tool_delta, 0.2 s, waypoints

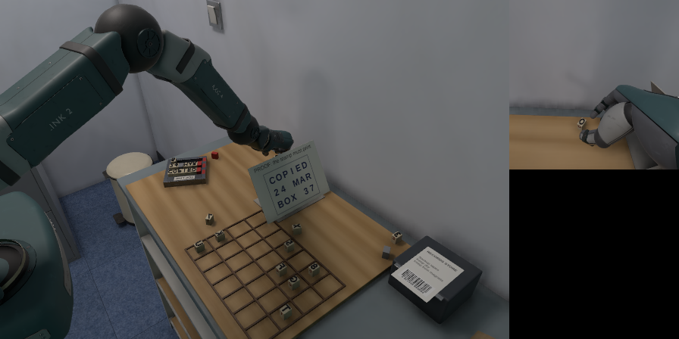R 20 583 901, -16 82 54, 97 3 24, 16, tips 16 25 125, 15 69 126, 6 43 74. Base. Camera 655, -4 58 81, 100 6 0

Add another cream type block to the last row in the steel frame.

R504502504501482475501t500500500i500500500m500500499 B500500500
